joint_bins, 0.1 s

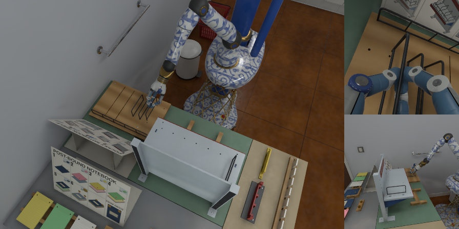R joints 55 36 21 118 -39 -20 100, 570 -277 97, 75 -13 -65, -17 -99 -1, 0, tips 0 -7 146, 5 2 147, -6 3 148. Torso joints 533. Base. Camera 1152 129 1264, -44 -20 -88, -43 90 1

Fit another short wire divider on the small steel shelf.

128 128 128 128 128 128 128 9 128 128 128 128 128 128 128 128 128 128 128 128 128
